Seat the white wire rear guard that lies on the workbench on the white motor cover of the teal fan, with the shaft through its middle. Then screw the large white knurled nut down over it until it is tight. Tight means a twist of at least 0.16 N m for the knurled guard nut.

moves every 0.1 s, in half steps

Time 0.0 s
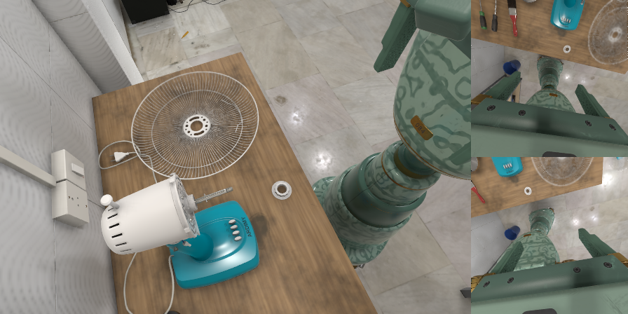C562 R545539373500600500466500594110e551517437 L543559294501600499465501594110e596521249

hold
R500504500 L500504500
R500514500e504510501 L500514500e502510501
R500526500e506522502 L500528500e503522502
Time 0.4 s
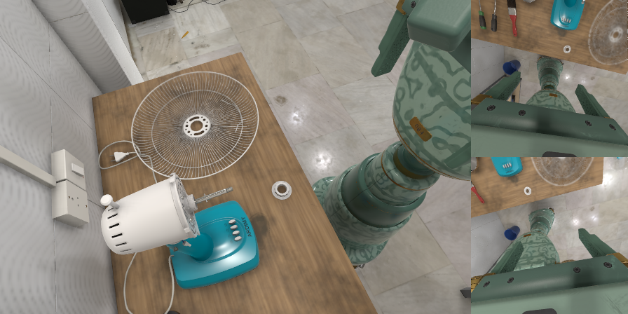C562 R545542373500600500466500594110e551518437 L543562294501600500465501593110e597522249

R500538500e503534502 L500538500e501534498
R500548500e498542503 L500548500e499540494
R500552500e493546503 L500552500e497542493
R500544500e494542501 L500544500e498540496
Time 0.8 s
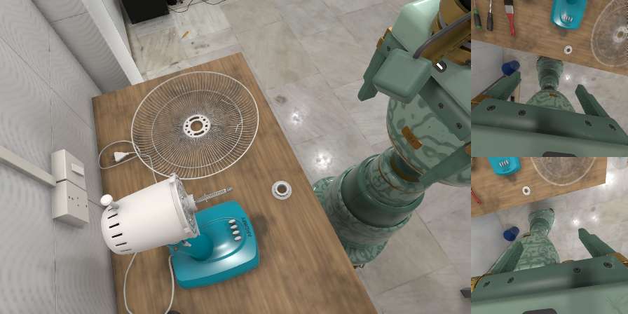C562 R544553373500600500466500594110e551527437 L543573294501600499465501593110e596531248

R500538500e497538501 L501538498e498538496
R503538499e497538501 L503538499e498538496
R503538499e496538499 L502538501e497538498
R500538500e496538499 L500536500e497538498
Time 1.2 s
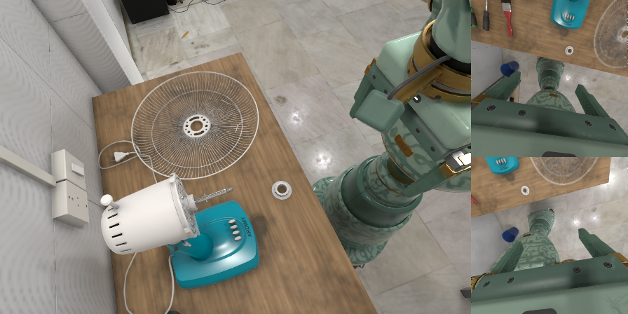C562 R544561373500600500466500594110e550536437 L543582294501600499465501594110e596540247

R500536500e496538499 L500536500e497538498
R500538500e496540499 L502540501e495540497
R502540501e494542501 L502540501e495540497
R502538501e493542500 L502536501e495538497
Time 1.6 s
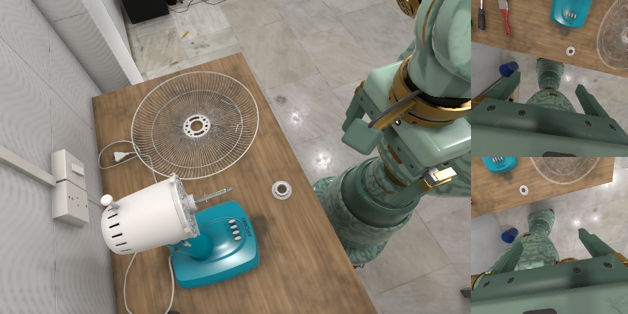C562 R544570373500600500466500594110e549545438 L543590294501600499465501594110e595548246

R502532501e497536498 L502530501e497534498
R503520502e501526498 L503520499e500526500
R504506501 L503506499
hold
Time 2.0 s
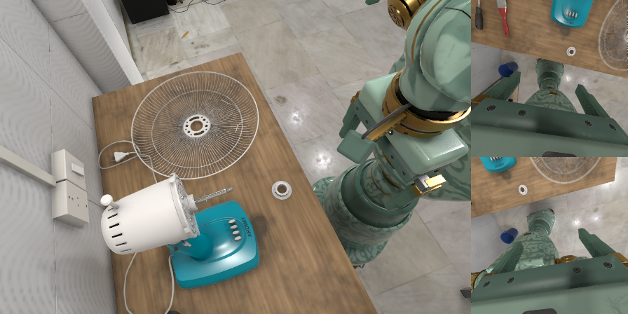C562 R545574373500600500466500594110e549551437 L543594294501600499465501593110e595554246

hold
hold
hold
hold
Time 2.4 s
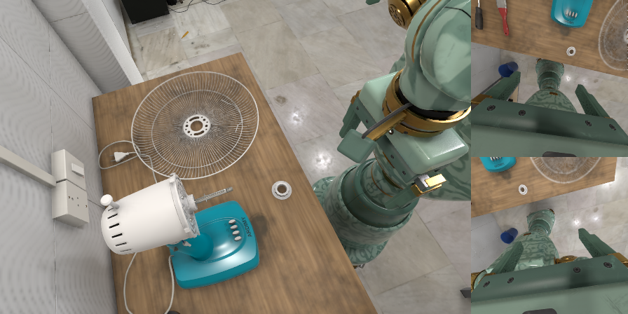C562 R545574373500600500466500594110e548551437 L543594294501600499465501594110e595554246

L501502503500498500500
L500508507503494499500
L497516515507490497500e496504499
L496524521509486497500e496502502
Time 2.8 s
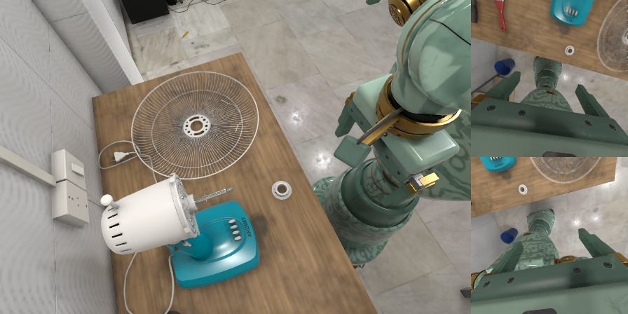C562 R545574373500600500466500594110e548551437 L542596296502600503459498591110e594554246

L494532527512480496500e494506501
L493538536519472493500e491510499
L493542543523466491500e488510500
L493546551525458488500e487512501
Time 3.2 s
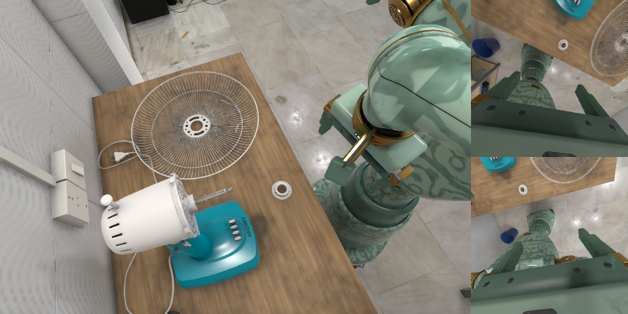C562 R545574373500600500466500594110e548551437 L541605305506598518439490578110e592556247

L495548559528450483500e486516500
L495548566532442478500e486516500
L491546568535434473500e486516500
L488542569535428465500e485520497
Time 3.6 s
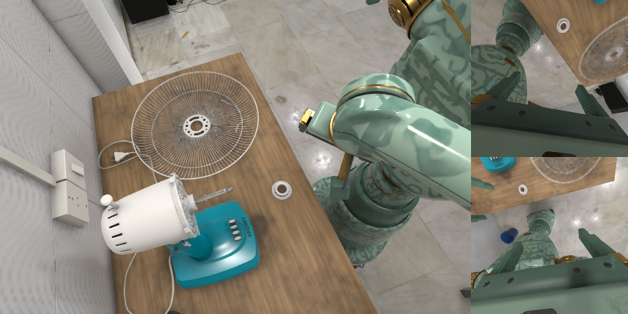C562 R545574373500600500466500594110e548551437 L539616319509590543408491539110e588559247

L483538566535422461500e484520499
L476538561535414454500e487518498
L472536553534410448500e484522499
L464536543534410445500e487520498
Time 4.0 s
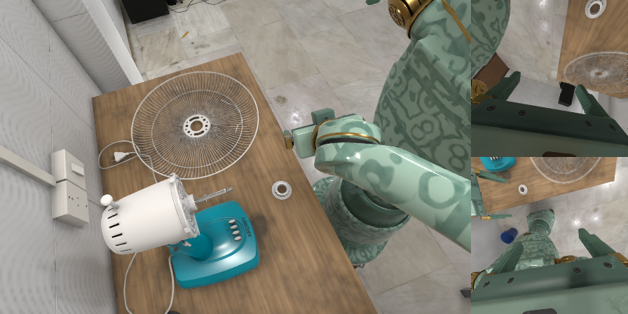C562 R545574373500600500466500594110e548551437 L534625332502573568406525476110e584563248

L457538529532408444500e487520498
L451542516530408443500e487522498
L453544502527412444500
L454548489524416446500
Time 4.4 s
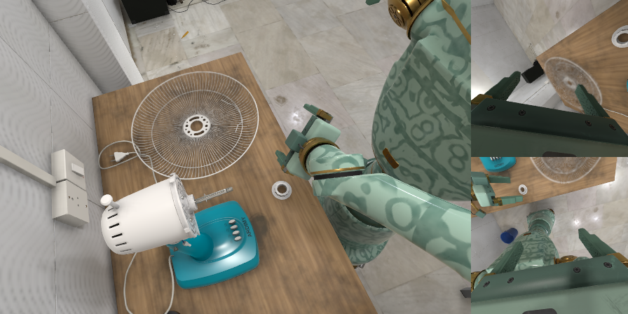C562 R545574373500600500466500594110e548551437 L523634335480561576459566437110e581567248

L456550480520420451500
L463550473519428457500
L469548470517436463500
L475542469513446470500
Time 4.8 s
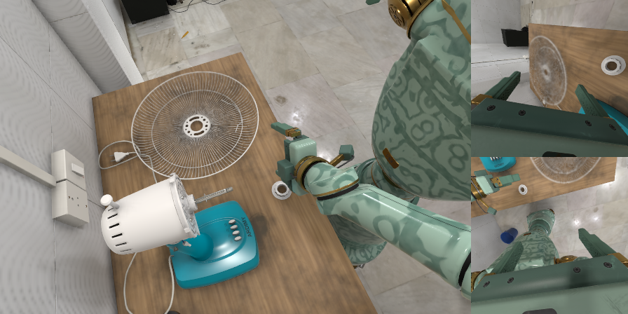C562 R545574373500600500466500594110e548551437 L515645329461561569517578440110e579571249

L483534472509456475500
L489528476508466481500
L495518485505478489500
L498508492501490496500
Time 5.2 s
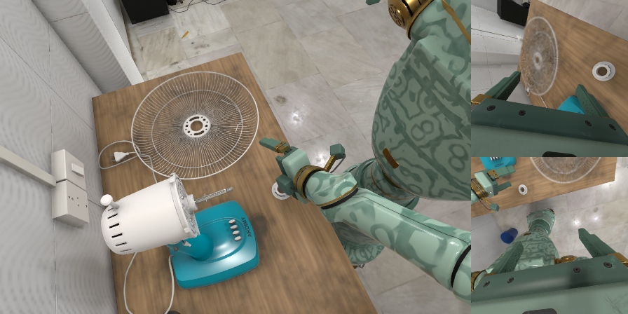C562 R545574373500600500466500594110e548551437 L513651325454563563539578451110e578572248

hold
hold
hold
L502500501500500500500
hold
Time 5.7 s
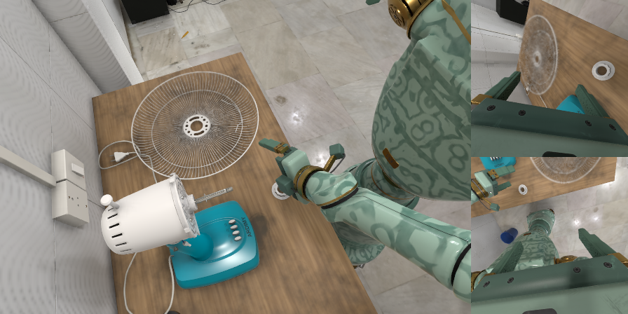C562 R545574373500600500466500594110e548551437 L513651324454563562540577450110e578572249

L498498503503496499500
L486496510509488494500
L472492517518476488500
L456490526528462483500
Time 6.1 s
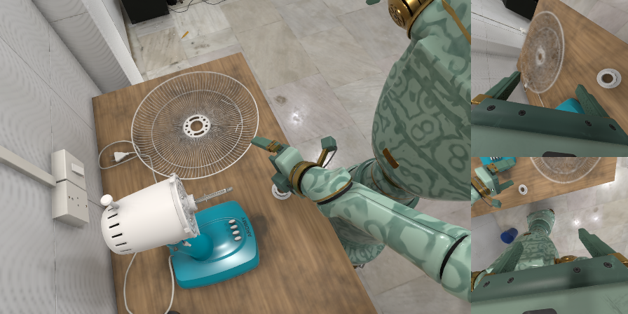C562 R545574373500600500466500594110e548551437 L508650327449560561551579465110e577574250

L446490531540448476500e475542512
L439490531550436468500
L436492528560426460500
L437500523568418451500
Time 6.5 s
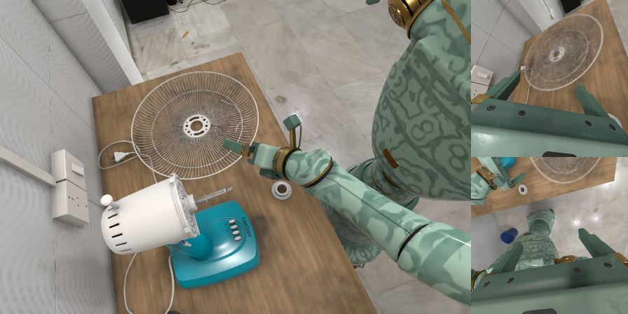C562 R545574373500600500466500594110e548551437 L494648334435553554573562528110e571585253

L441512516573412443500e476572522
L453528510578410436500e478578526
L468542505578408432500e483584525
L486554503575408430500e487582527
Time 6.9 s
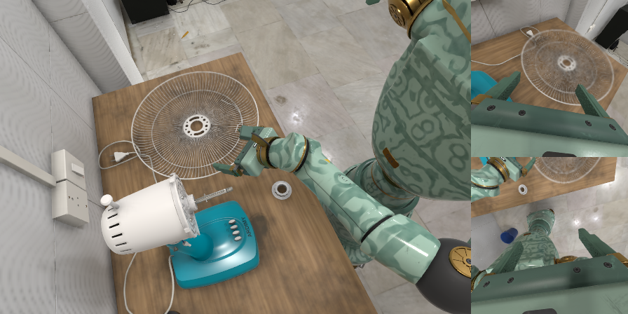C562 R545574373500600500466500594110e548551437 L485656337431561538543492590110e566601259

L502562504570412426500e493578529
L518564505562420428500e498572528
L529562510554428433500e501562527
L534556513545438439500e503554524
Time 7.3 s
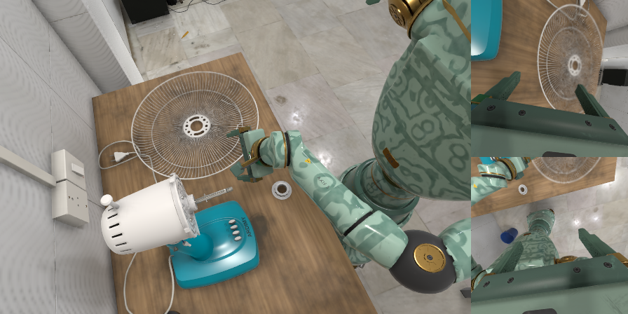C562 R545574373500600500466500594110e548551437 L490670338448579533470447579110e565617265

L534546513535450447500e503544521
L529534510525464459500e505532515
L521520509516476472500e505524511
L513508506509488487500e501512506
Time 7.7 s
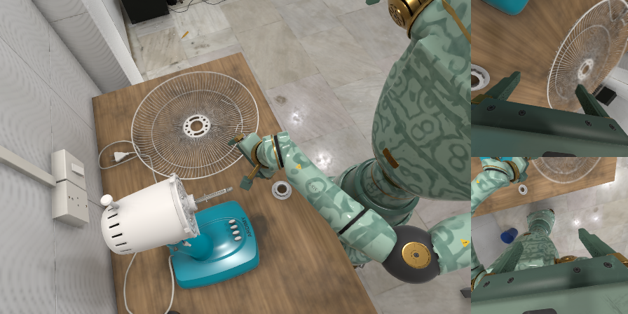C562 R545574373500600500466500594110e548551437 L495676341463586536437448558110e566625269

L506502502
L501500498500500500500
L500500500
hold
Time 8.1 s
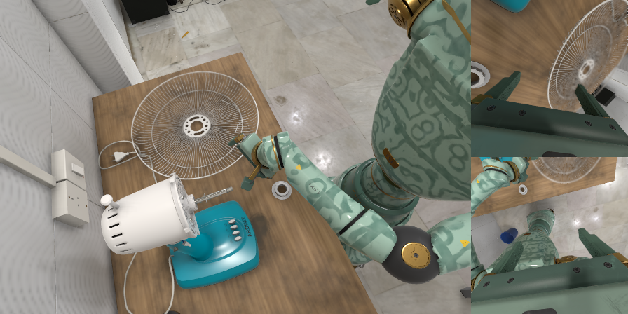C562 R545574373500600500466500594110e548551437 L495676341463586536437448557110e566625269

hold
L495514511500500500467
L488532521500500500460
L484544528500500500460
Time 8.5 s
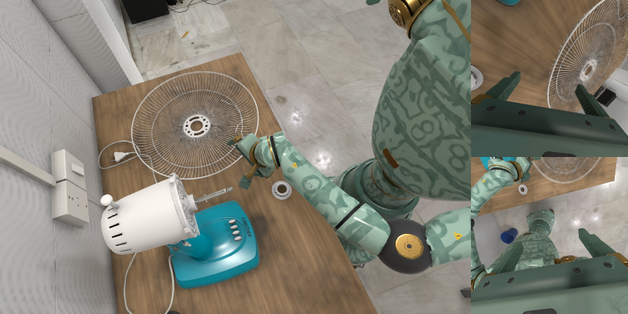C562 R545574373500600500466500594110e548551437 L493681344464586537436448557109e566627273

L482546527500500500460
L483542522499500502460
L485536516499500502463
L488528511
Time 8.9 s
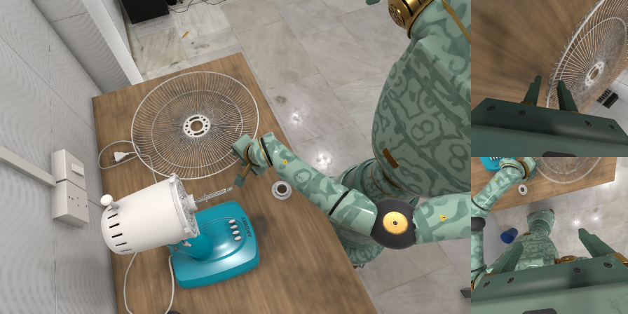C562 R545574373500600500466500594110e548551437 L490690348464586536436449558032e566631283

L492520509
L497510505
hold
hold
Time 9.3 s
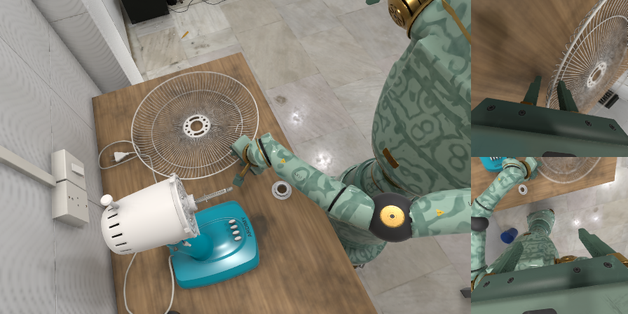C562 R545574373500600500466500594110e548551437 L489693349463586536437449558032e566632286

hold
L500500500500500500468
hold
hold
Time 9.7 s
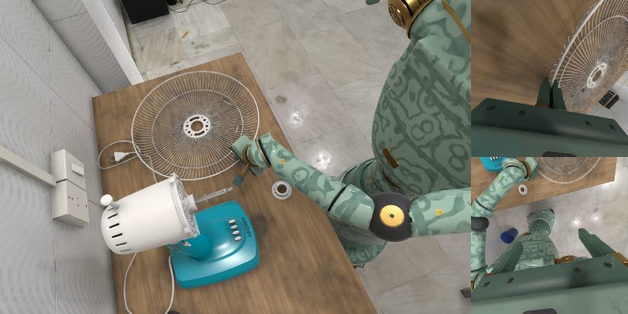C562 R545574373500600500466500594110e548551437 L489693349464586536436449558003e566632287

hold
L500496500
L500486500
L500472500
L499460502
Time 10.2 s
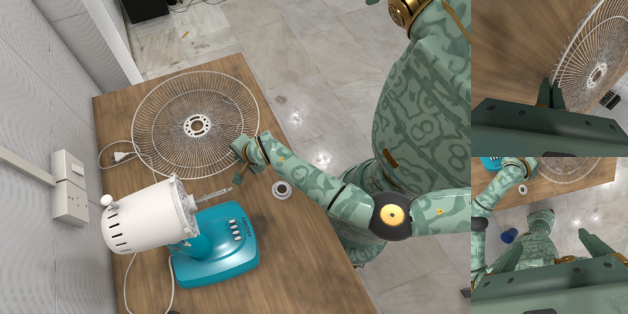C562 R545574373500600500466500594110e548551437 L489690349465587535436450558003e565631286

L499456502
L499462502
L499474502
hold
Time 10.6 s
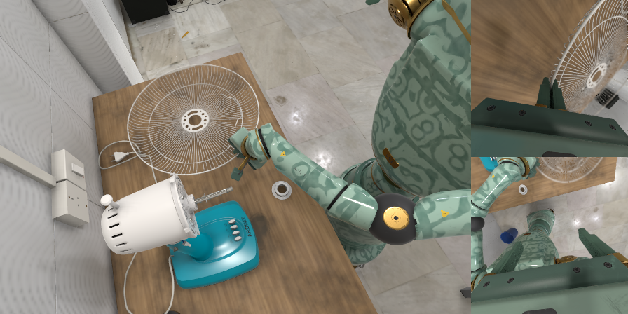C562 R545574373500600500466500594110e548551437 L489683349464587535436450558003e564628284

L502494501
L502496501505500503500
hold
L500498500504500505500
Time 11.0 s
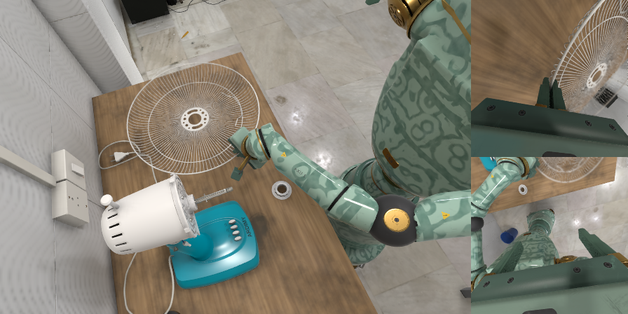C562 R545574373500600500466500594110e548551437 L489682349464586536436449558003e564628284

hold
hold
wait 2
L499496502
L499494502
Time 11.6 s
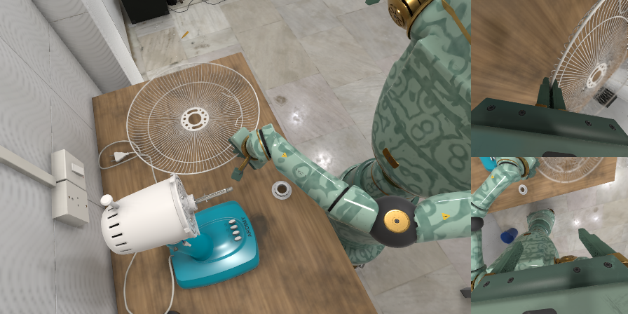C562 R545574373500600500466500594110e548551437 L489683349464586536436449558003e564628283

hold
hold
hold
L501480496
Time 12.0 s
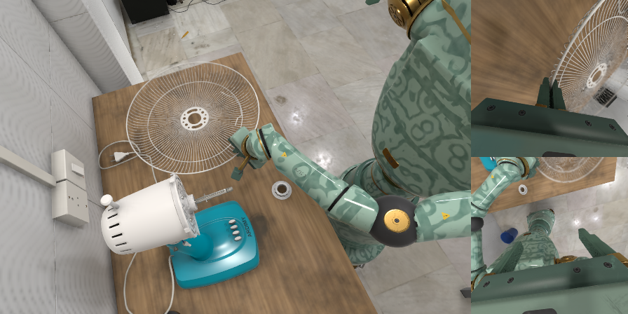C562 R545574373500600500466500594110e548551437 L489682349464586536436449558003e564628283

L500458493499502504500
L500434486497506505500e489460481
L502418479492510504500e487448477
L498406467487514508500
